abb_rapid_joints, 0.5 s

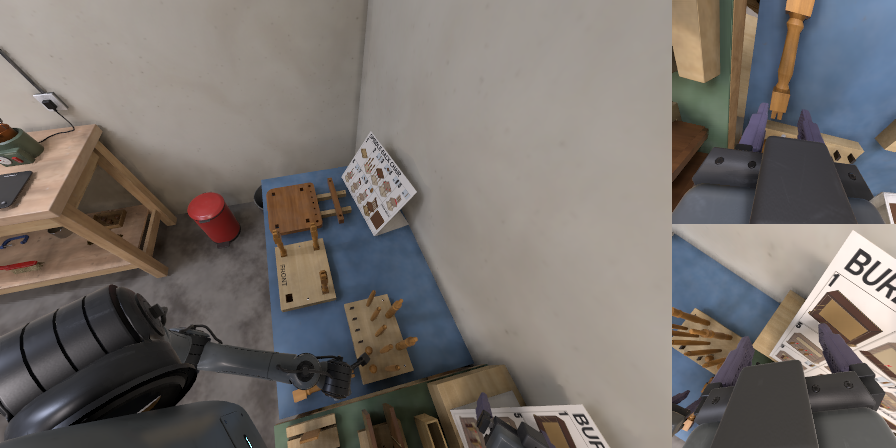R joints -18 2 2 141 -12 -86 -2, 410 -250 368, 60 -3 -80, 19 -97 18, 94. L joints -13 17 -49 104 -5 -81 -148, 212 41 90, 3 -2 -100, 41 91 0, 44. Torso joints 558. Base. Head 46 57. Camera 209 50 978, 38 39 -84, 72 -69 0
T_ROB_R: MoveAbsJ [-18.0,1.6,2.1,140.5,-12.5,-85.8,-2.4], vmax, fine, tool0;
T_ROB_R: g_MoveTo 94.0;
T_ROB_L: MoveAbsJ [-12.6,17.5,-49.1,104.4,-4.8,-81.3,-148.3], vmax, fine, tool0;
T_ROB_L: g_MoveTo 44.2;
Set_torso [557.7];
Set_base [0.0,0.0,0.0];
Set_head [46.1,57.0];

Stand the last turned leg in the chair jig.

T_ROB_R: MoveAbsJ [-18.0,1.4,2.1,140.5,-12.5,-85.7,-2.6], vmax, fine, tool0;
T_ROB_L: MoveAbsJ [-12.3,15.0,-48.5,102.4,-5.1,-83.1,-148.8], vmax, fine, tool0;
Set_base [0.0,0.1,0.0];
Set_head [46.2,57.0];
